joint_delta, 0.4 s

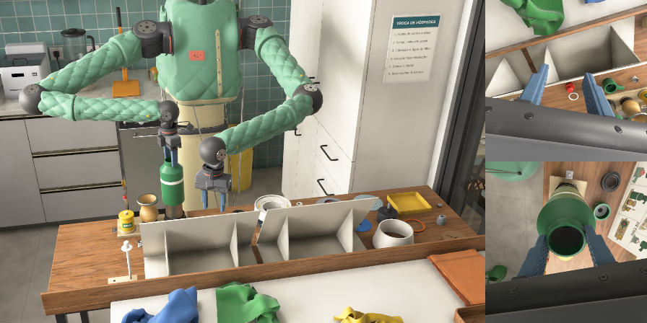R joints 65 60 -85 137 68 -88 -32, 499 -216 1107, -1 0 -100, 94 34 -1, 51. L joints 77 10 -84 70 76 -88 29, 899 -115 1134, 1 0 -100, -50 -87 0, 48. Torso joints 934. Base. Camera 2303 -352 2081, -85 20 -48, 23 97 1

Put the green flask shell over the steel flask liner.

R459492477472444532491489 B500500500
